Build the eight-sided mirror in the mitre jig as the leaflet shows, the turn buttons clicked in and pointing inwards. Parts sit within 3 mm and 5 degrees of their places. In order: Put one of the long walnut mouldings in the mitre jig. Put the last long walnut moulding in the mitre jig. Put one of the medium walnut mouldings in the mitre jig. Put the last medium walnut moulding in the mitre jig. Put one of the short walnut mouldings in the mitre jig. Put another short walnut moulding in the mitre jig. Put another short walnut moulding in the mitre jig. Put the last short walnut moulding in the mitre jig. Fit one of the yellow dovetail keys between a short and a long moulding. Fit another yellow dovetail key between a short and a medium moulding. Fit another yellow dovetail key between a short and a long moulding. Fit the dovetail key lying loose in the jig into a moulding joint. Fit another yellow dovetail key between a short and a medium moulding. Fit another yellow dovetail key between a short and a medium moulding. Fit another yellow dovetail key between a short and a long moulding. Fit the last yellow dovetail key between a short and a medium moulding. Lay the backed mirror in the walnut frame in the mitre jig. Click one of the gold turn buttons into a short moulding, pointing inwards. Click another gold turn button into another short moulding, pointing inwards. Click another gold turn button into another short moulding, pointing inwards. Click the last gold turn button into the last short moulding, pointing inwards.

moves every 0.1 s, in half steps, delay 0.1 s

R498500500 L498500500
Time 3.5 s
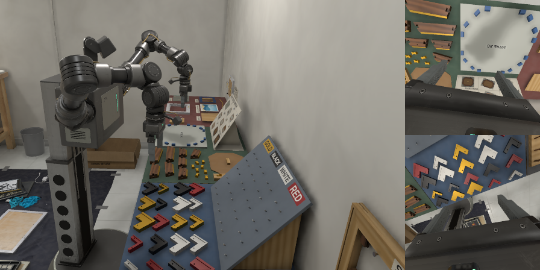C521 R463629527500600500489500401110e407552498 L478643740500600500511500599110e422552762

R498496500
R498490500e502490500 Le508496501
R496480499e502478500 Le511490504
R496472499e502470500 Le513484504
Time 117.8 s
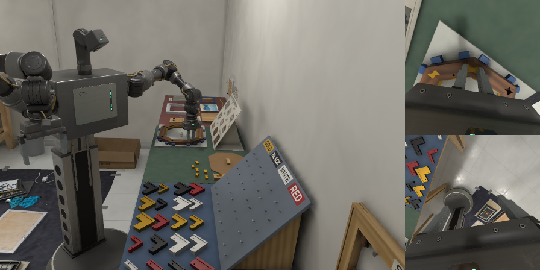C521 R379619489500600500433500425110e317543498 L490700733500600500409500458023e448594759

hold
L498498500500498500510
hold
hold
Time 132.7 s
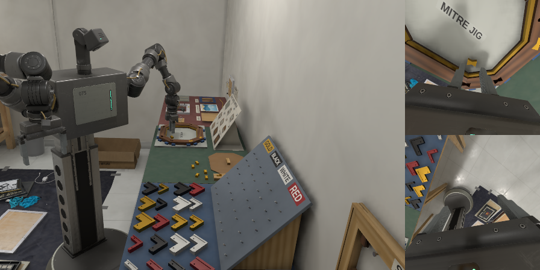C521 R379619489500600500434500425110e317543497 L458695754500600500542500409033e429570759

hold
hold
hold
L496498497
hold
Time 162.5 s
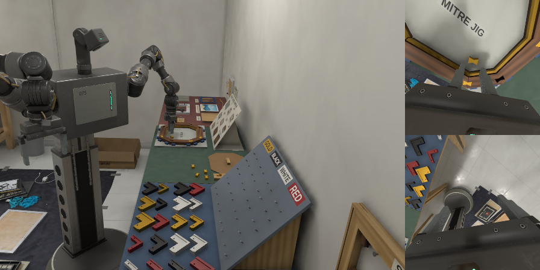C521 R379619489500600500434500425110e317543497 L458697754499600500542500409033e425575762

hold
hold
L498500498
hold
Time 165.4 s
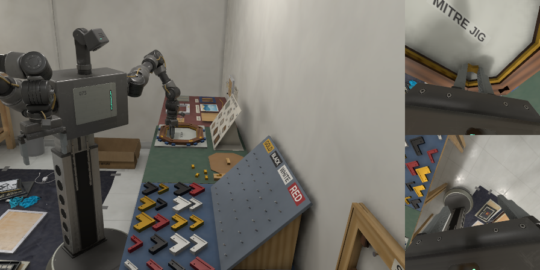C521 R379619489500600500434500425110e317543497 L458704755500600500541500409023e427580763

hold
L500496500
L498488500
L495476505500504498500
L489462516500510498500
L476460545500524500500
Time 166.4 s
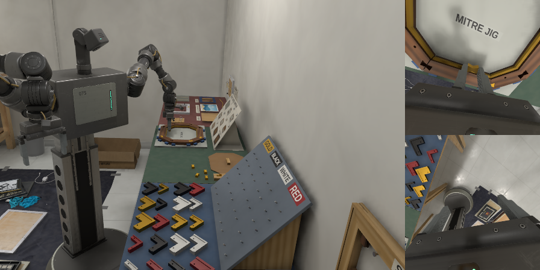C521 R379619489500600500434500425110e317543497 L450694773500600500506500400023e419571761

L454506602500558500500
L467510574500544500500
L478512547502528500500
L486510522502514498500
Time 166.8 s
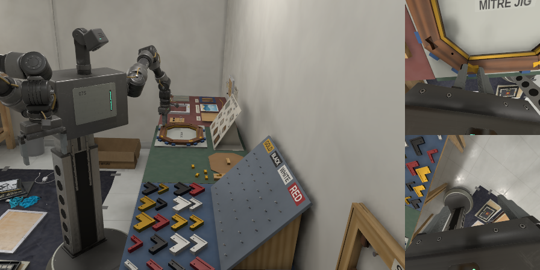C521 R379619490500600500434500425110e317543497 L441696792500600499469499405023e419573762

L493504505
hold
hold
hold
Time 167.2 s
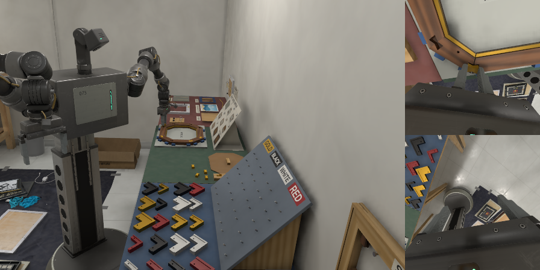C521 R379619489500600500434500425110e317543497 L440697794500600500465500406023e419574762

hold
L498504502
L496506499
L496504499
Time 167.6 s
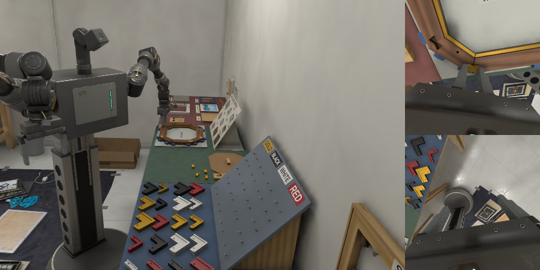C521 R379619490500600500434500425110e317543497 L440697794500600500465500406023e419575762

L498504498
L498504498
L498506498
L498508498
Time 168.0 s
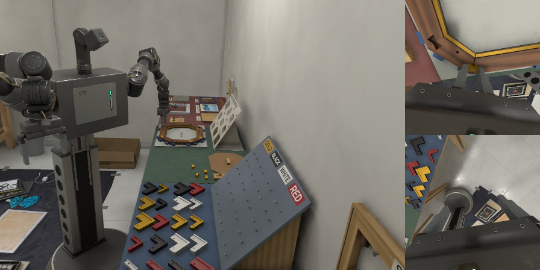C521 R379619489500600500434500425110e317543497 L440698794500600500465500406023e419575762

L498510498
L500514500
L498502502
L498500500
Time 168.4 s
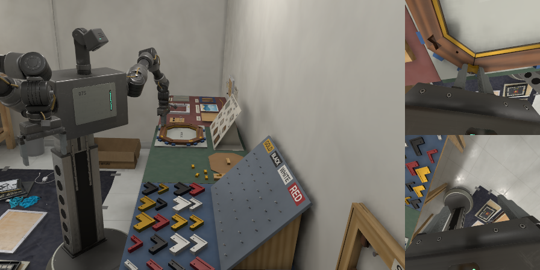C521 R379620489500600500434500425110e317543497 L440698794500600501465501406023e419576763

hold
L500502502
hold
hold
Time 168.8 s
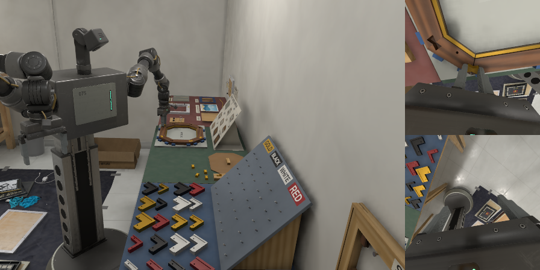C521 R379619490500600500434500425110e317543497 L440699794500600500465500406023e419576762

hold
L497494495
L498490498
hold
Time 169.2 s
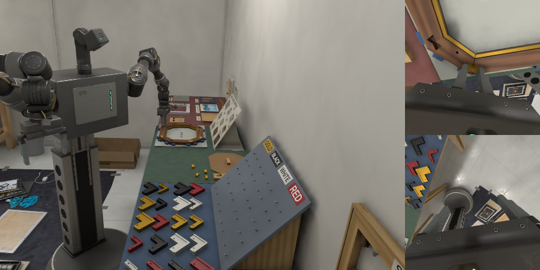C521 R379619489500600500434500425110e317543497 L440698794500600500465500406023e419575762

L498498500
hold
hold
hold
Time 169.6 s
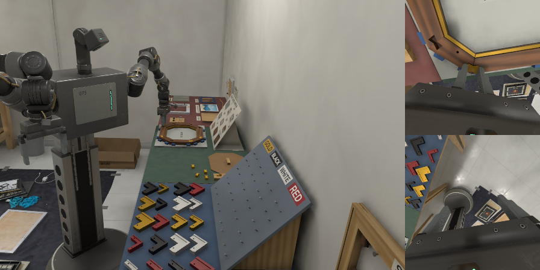C521 R379619489500600500434500425110e317543497 L440697794500600500465500406023e419574762

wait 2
L498504500
L498506500
L498506498
L498506498
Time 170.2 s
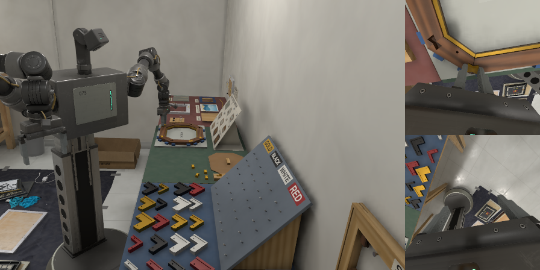C521 R379619489500600500434500425110e317543497 L440698794500600500465500406023e419575762

L498506498
L498506500
L498506500
L498506500
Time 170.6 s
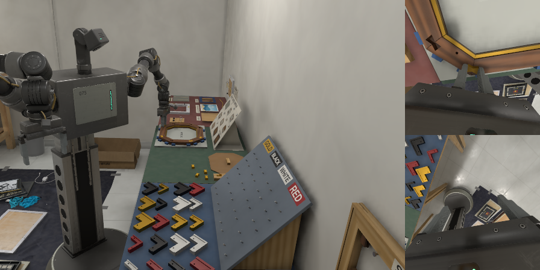C521 R379619489500600500434500425110e317543497 L440700794500600500465500406023e419576763

hold
hold
L498498498
hold
L498498500500500500510
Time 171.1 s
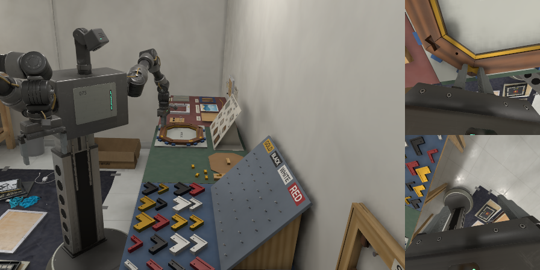C521 R379619489500600500434500425110e317543497 L440700794500600500465500406023e419577763

L498500500
hold
hold
L498498498
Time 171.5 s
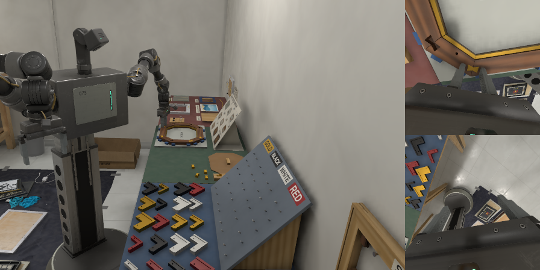C521 R379619489500600500434500425110e317543497 L440700794500600500465500406033e419577763

L498490498
L499482496
L506476475
L517474448
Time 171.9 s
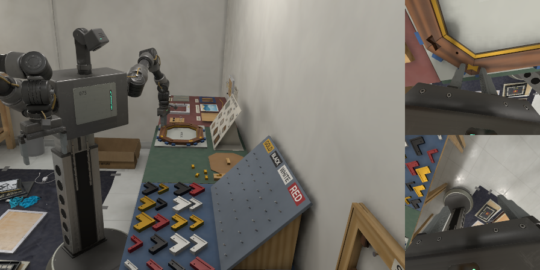C521 R379619490500600500434500425110e317543497 L441697792500600500466500406033e419573762

L530480416500498500500
L541490391
L545498378e530488493
L546500374e533498495
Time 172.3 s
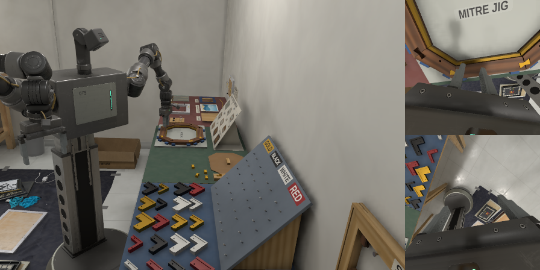C521 R379619489500600500434500425110e317543497 L448694774500600501466500406033e424567760

L546500372498498500500e543504495
L546500372e556510493
L546500374e566518491
L546500374e575526488
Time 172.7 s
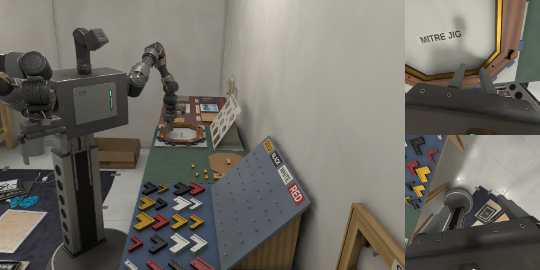C521 R379619489500600500434500425110e317543497 L458694748500600500467500406033e434568758

L546500374500498500500e584534486
L546500374e590542481
L546500372e598552474
L546500374500498500500e599560468
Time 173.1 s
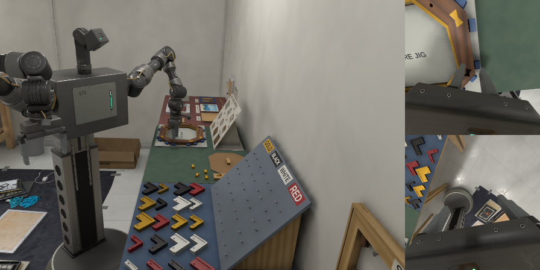C521 R379619489500600500434500425110e317543497 L468694721500600500468500405033e453577754

L545500376e598576460
L543502377
L545502378500498500500
L545502378
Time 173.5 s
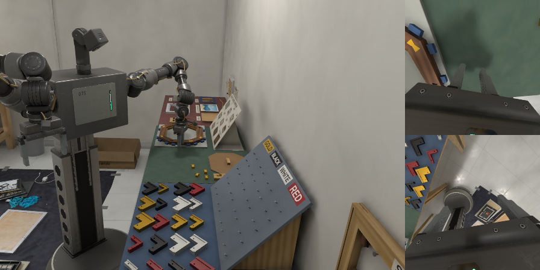C521 R379620489500600500434500425110e317543497 L478694694500600500469500405033e474594744

L545500376500498500500
L546500372
L544500374500498500500e579562383
L544500374e574530377
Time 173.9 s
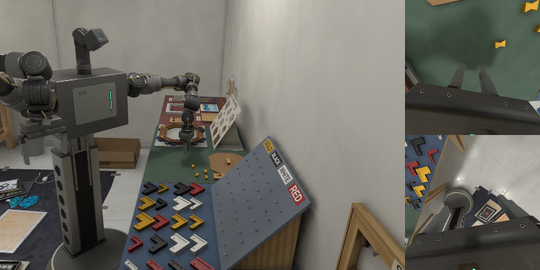C521 R379619489500600500434500425110e317543497 L489695668499600500470500405033e492611723

L545498376e567502369
L545502380500498498500e557486370
L538510393e544474384
L531518412e531472402
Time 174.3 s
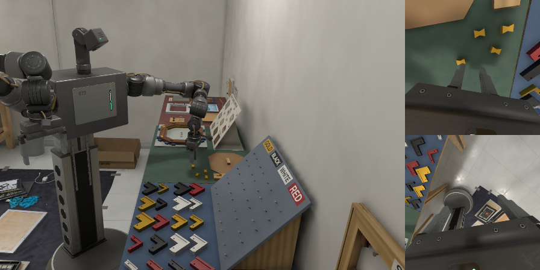C521 R379619489500600500434500425110e317543497 L499696640499600500471500404033e504609697

L520522444e518482432
L508524475e508490467
L501518494
hold
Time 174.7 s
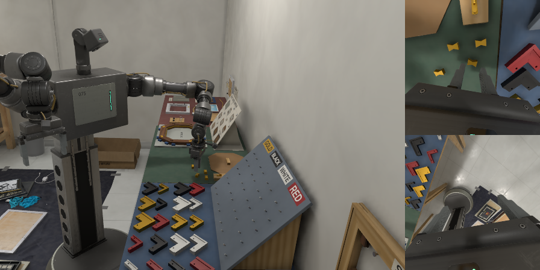C521 R379619489500600500434500425110e317543497 L503700632500600500471500404033e507606687

hold
hold
L498512502
L499526504
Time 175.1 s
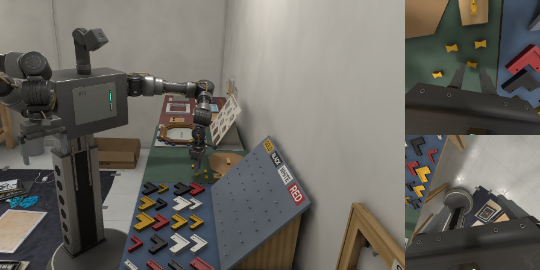C521 R379619489500600500434500425110e317543497 L503700632500600500471500404033e507607687

L499532504
L499528504
L498516502
hold
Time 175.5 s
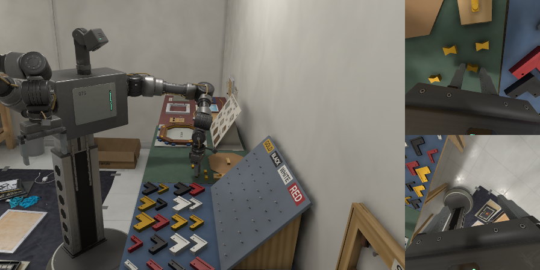C521 R379619489500600500434500425110e317543497 L503706632500600500471500404033e506610686

L498500500
hold
L498500502500500500487
hold
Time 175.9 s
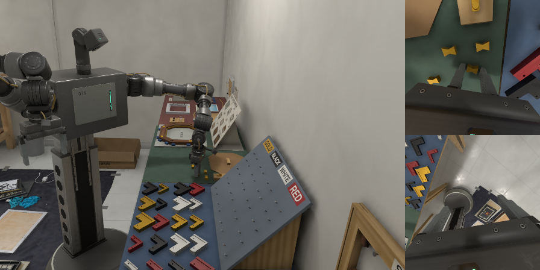C521 R379619489500600500434500425110e317543497 L503707632500600500471500404033e506610686

hold
hold
L498498500
L498492500
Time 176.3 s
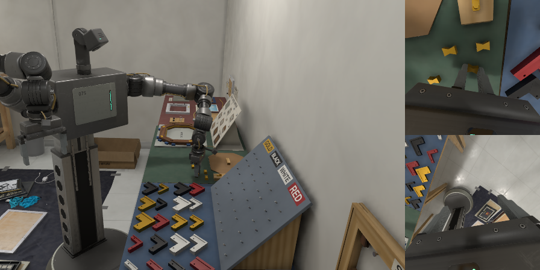C521 R379619489500600500434500425110e317543497 L503707632500600500471500404023e506610686

L498482500500500500496
L497466508500498500500
L490452521500492500500
L475452553500478500500
